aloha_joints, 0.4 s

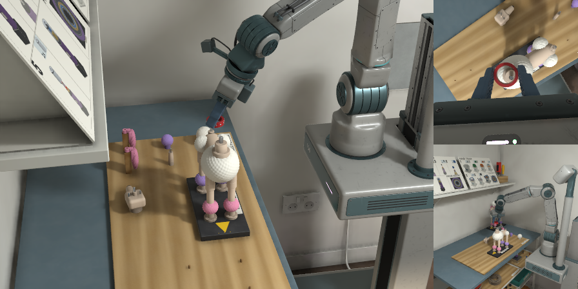R joints 88 -13 114 107 -10 54 -120, 483 198 312, 37 -17 -91, -45 -89 -1, 38. Torso joints 531. Camera 680 1471 1037, -13 -84 -53, -99 15 0
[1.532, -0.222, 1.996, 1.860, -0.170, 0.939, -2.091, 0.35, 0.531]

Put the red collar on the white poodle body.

[1.512, -0.184, 2.027, 1.977, -0.245, 0.836, -2.064, 0.26, 0.532]
